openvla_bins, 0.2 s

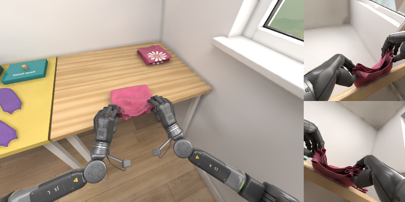R -5 11 585, -52 -41 75, -9 -85 -53, 3, tips 15 39 123, 21 58 125, 4 56 124, -13 52 122, -28 54 110. L -141 42 549, 16 -51 84, 0 85 52, 2, tips 15 -40 123, 20 -58 125, 4 -57 124, -12 -52 122, -28 -53 109. Base. Camera 479, 3 -68 -73

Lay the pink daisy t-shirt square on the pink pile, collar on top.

127 121 123 117 130 125 0 128 128 128 128 128 128 128 128 128 128 128 128 128 128 128 127 122 123 116 130 125 0 128 128 128 128 128 128 128 128 128 128 128 128 128 128 128 128 128 128
